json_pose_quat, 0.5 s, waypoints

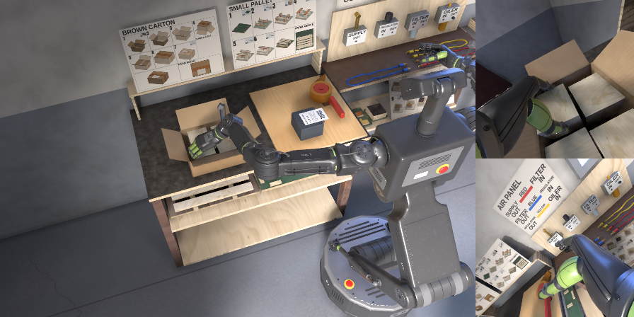R 465 -298 321, 52 84 -15, 84 -54 -9, 96, tips 15 -12 123, 21 106 124, 4 106 125, -13 107 122, -28 104 102. L 463 691 107, 25 9 -96, -1 -100 -10, 84, tips 15 0 125, 21 -101 126, 4 -97 126, -13 -98 122, -28 -100 105. Base. Camera -742 839 1481, 62 -15 -77, -30 -95 -6
{"right": {"position": [0.465, -0.298, 0.321], "rotation": [0.341, -0.680, -0.339, -0.554], "gripper": 0.096, "thumb": [0.015, -0.012, 0.123], "index": [0.021, 0.106, 0.124], "middle": [0.004, 0.106, 0.125], "ring": [-0.013, 0.107, 0.122], "little": [-0.028, 0.104, 0.102]}, "left": {"position": [0.463, 0.691, 0.107], "rotation": [0.046, -0.991, 0.013, -0.128], "gripper": 0.084, "thumb": [0.015, 0.000, 0.125], "index": [0.021, -0.101, 0.126], "middle": [0.004, -0.097, 0.126], "ring": [-0.013, -0.098, 0.122], "little": [-0.028, -0.100, 0.105]}, "base": [0.000, 0.000, 0.000]}

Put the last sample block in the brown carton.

{"right": {"position": [0.465, -0.299, 0.321], "rotation": [0.341, -0.679, -0.338, -0.555]}, "left": {"position": [0.464, 0.691, 0.086], "rotation": [0.047, -0.991, 0.013, -0.128], "gripper": 0.069, "thumb": [0.018, -0.052, 0.116], "index": [0.020, -0.081, 0.130], "middle": [0.005, -0.084, 0.126], "ring": [-0.013, -0.092, 0.123]}}
